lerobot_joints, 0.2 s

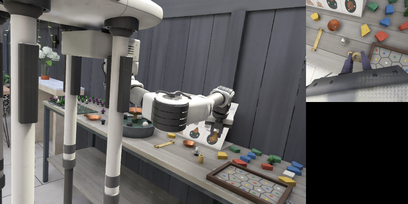R joints 111 85 -87 121 -82 67 -22, 600 -269 162, 44 24 -86, 49 -87 1, 24. Torso joints 690. Base. Camera -305 -689 446, 73 67 -17, 69 -72 11
{"j1.pos": 111.4, "j2.pos": 85.3, "j3.pos": -86.7, "j4.pos": 121.1, "j5.pos": -82.0, "j6.pos": 66.7, "j7.pos": -21.5, "grip.pos": 21, "t1.pos": 690.0, "forward.pos": 0.0, "left.pos": 0.0, "turn_left.pos": 0.0}

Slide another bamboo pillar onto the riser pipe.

{"j1.pos": 109.0, "j2.pos": 86.3, "j3.pos": -85.3, "j4.pos": 126.4, "j5.pos": -80.8, "j6.pos": 66.8, "j7.pos": -19.0, "grip.pos": 1, "t1.pos": 689.9, "forward.pos": 0.0, "left.pos": -0.1, "turn_left.pos": 0.0}
